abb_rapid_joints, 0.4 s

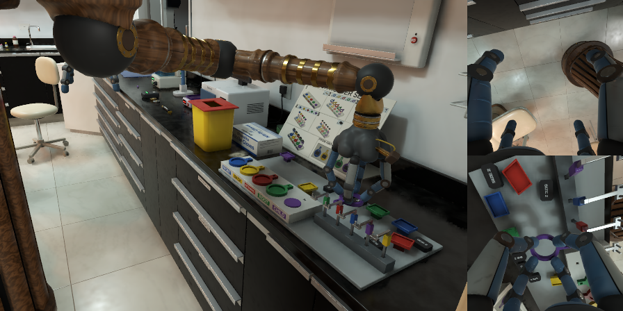R joints -7 81 93 108 100 90 -7, 488 -643 93, 0 0 -100, 7 100 0, 42, tips 0 -30 178, 33 0 178, -1 32 178, -32 -1 178. L joints 67 106 -85 131 -75 83 -26, 508 266 264, 0 0 -100, 0 -100 0, 195, tips 0 110 179, 110 0 179, 0 -110 179, -110 0 179. Torso joints 364. Base. Camera -336 -696 506, 83 40 -39, 45 -89 4
T_ROB_R: MoveAbsJ [-6.7,80.6,93.3,107.7,100.4,89.8,-7.5], vmax, fine, tool0;
T_ROB_R: g_MoveTo 42.2;
T_ROB_R: Set_thumb [0.0,-30.1,177.7];
T_ROB_R: Set_index [32.7,0.3,178.4];
T_ROB_R: Set_middle [-1.4,31.7,177.7];
T_ROB_R: Set_ring [-32.4,-1.4,178.2];
T_ROB_L: MoveAbsJ [66.6,105.6,-85.1,131.2,-75.2,83.4,-25.5], vmax, fine, tool0;
T_ROB_L: g_MoveTo 195.4;
T_ROB_L: Set_thumb [0.0,109.8,178.8];
T_ROB_L: Set_index [109.8,0.0,178.8];
T_ROB_L: Set_middle [0.0,-109.8,178.8];
T_ROB_L: Set_ring [-109.8,0.0,178.8];
Set_torso [364.0];
Set_base [0.0,0.0,0.0];

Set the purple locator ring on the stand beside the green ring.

T_ROB_R: MoveAbsJ [-9.5,84.7,92.7,112.1,96.4,89.7,32.2], vmax, fine, tool0;
T_ROB_R: g_MoveTo 27.3;
T_ROB_R: Set_thumb [0.0,-21.2,173.6];
T_ROB_R: Set_index [15.9,0.3,170.3];
T_ROB_R: Set_middle [-0.1,16.8,170.7];
T_ROB_R: Set_ring [-16.3,-0.2,171.1];
T_ROB_L: MoveAbsJ [66.6,105.7,-84.9,131.2,-75.0,83.5,-25.6], vmax, fine, tool0;
Set_torso [362.4];
Set_base [0.0,0.1,0.0];
